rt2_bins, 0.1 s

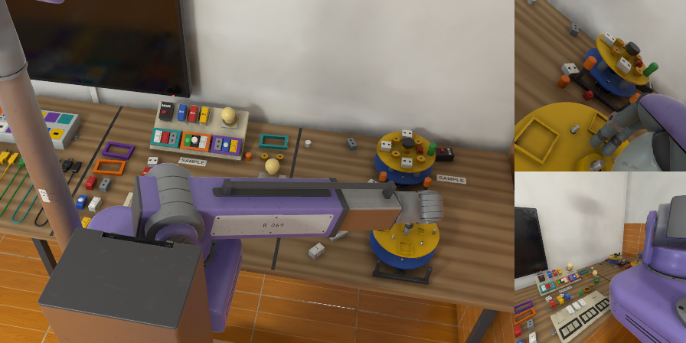R 400 -517 106, 0 1 -100, 100 -5 0, 36, tips 15 22 122, 24 73 123, 6 74 123, -8 31 78, -18 32 70. Base. Camera -623 -305 1312, 68 13 -72, 19 -98 0

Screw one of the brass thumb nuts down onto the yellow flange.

0 129 142 131 128 128 139 156 128 128 128 128 128 128 128 128 128 128 128 128 128 128 128 128 128 128
